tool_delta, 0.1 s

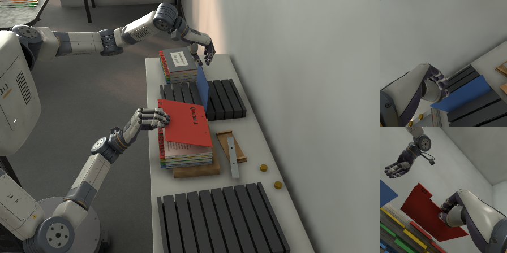R -76 667 805, 99 6 12, 4 -98 19, 0, tips 16 42 123, 21 53 126, 5 52 125, -13 49 121, -28 48 108. L 54 618 1087, 17 99 3, -97 17 -15, 10, tips 15 -34 125, 21 -59 126, 4 -59 125, -13 -60 121, -28 -62 109. Base. Camera 818, 0 65 76, 100 0 0

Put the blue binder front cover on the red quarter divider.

R502489499497499501500t502534481i498476487m500493496r501494497l501500500 L500500501500500500501t500500499i499500500m500500500 B500500500
